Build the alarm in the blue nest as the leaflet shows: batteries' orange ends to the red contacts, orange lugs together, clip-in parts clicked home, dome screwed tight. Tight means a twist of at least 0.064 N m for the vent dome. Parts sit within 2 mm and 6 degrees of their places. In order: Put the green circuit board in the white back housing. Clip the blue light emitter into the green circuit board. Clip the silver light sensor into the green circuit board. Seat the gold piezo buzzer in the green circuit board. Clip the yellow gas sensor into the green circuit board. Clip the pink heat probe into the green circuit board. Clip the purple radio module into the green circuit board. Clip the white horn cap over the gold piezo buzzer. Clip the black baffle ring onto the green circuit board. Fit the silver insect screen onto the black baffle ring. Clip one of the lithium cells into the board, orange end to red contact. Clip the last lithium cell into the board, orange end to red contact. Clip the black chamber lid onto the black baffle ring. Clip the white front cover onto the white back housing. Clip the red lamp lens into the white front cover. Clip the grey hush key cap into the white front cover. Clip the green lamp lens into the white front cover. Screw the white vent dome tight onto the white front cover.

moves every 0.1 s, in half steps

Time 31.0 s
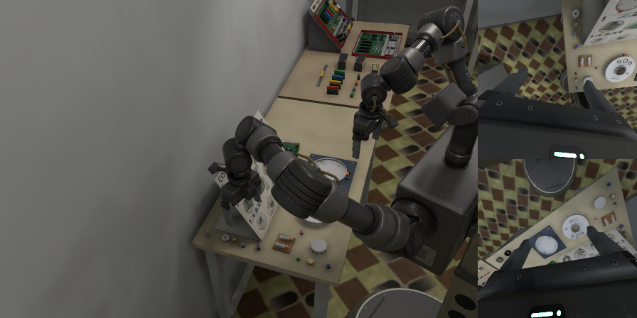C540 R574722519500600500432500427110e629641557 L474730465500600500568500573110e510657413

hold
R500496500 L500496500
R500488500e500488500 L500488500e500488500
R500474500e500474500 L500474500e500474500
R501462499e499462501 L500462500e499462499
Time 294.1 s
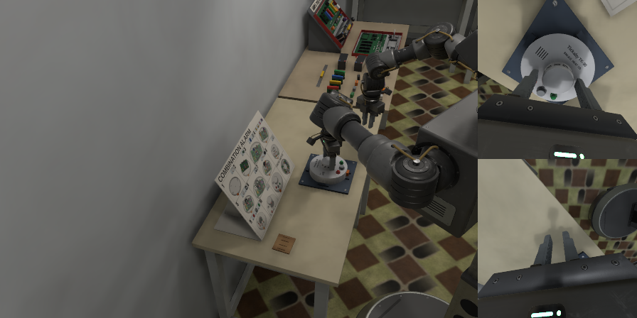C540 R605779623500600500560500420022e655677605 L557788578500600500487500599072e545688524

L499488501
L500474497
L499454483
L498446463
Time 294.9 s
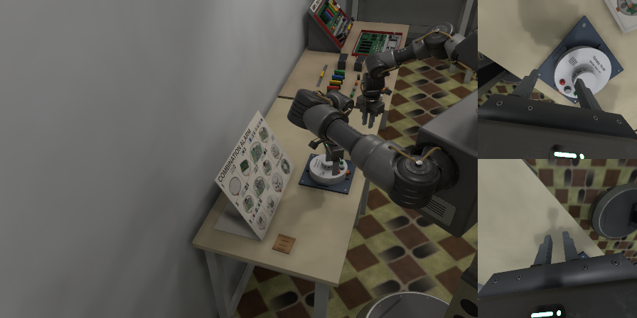C540 R605779623500600500560500420022e655677605 L556778557500600501487499599072e526677515

L498504384
L499504387
L499504392
L498504402e462500464
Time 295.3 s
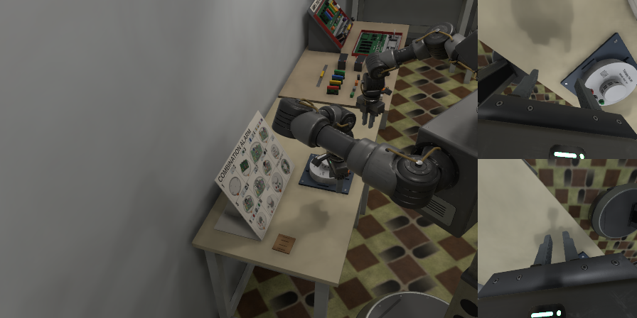C540 R605779623500600500560500420022e655677605 L556778534500600501487499599072e514677506

L498504418e470496471
L499502438
L500502457
L500502473
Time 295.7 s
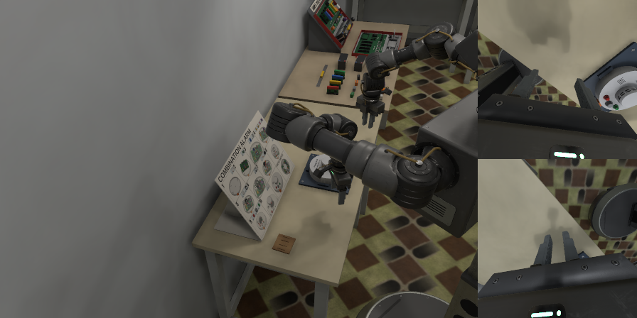C540 R605779623500600500560500420022e655677605 L556779523500600501487499599072e509677501

L499500489
hold
hold
hold
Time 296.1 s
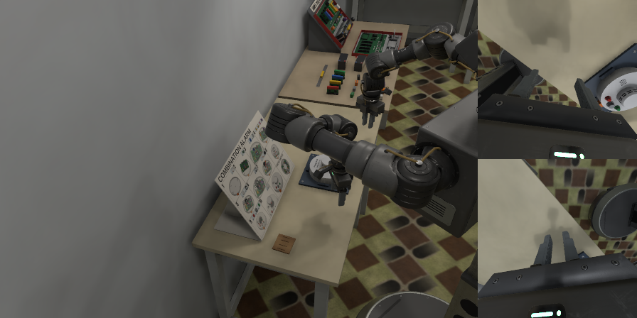C540 R605779623500600500560500420022e655677605 L556779522500600500487500599072e508677500

hold
hold
hold
hold
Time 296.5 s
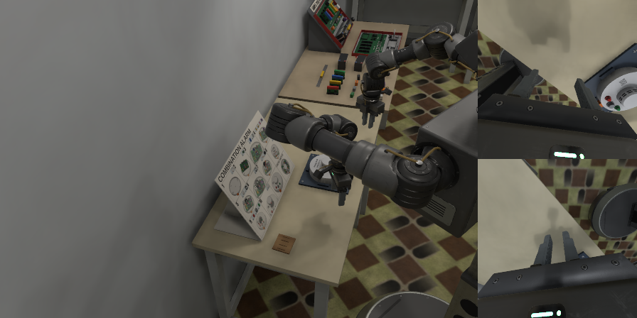C540 R605779623500600500560500420022e655677605 L556779522500600500487500599072e509677500

done
